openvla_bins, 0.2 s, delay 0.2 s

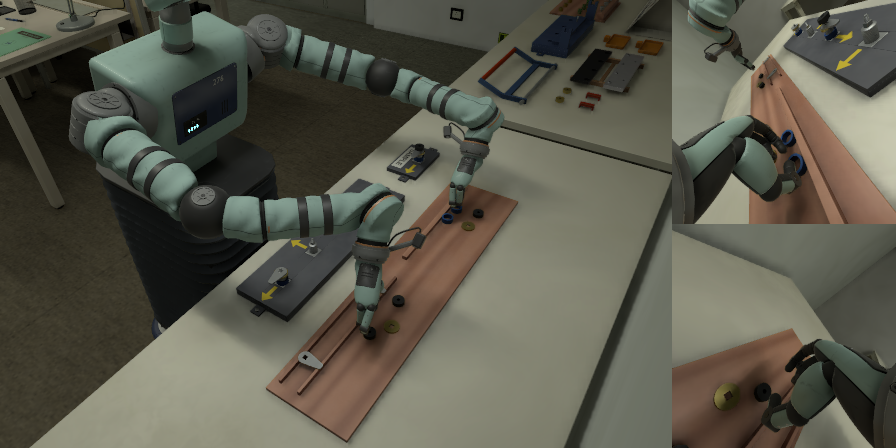R 61 173 949, 5 76 65, -31 63 -71, 22, tips 14 15 91, 14 64 92, 5 37 62. L 281 -48 1231, 5 76 64, 43 -60 68, 6, tips 15 -26 91, 15 -53 92, 5 -37 63. Base. Camera 795, -5 -76 -65

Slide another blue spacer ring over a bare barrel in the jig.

128 128 128 128 128 128 69 128 128 128 128 128 128 128 128 128 129 131 131 128 128 128 17 128 128 128 128 128 128 128 128 128 128 128 128
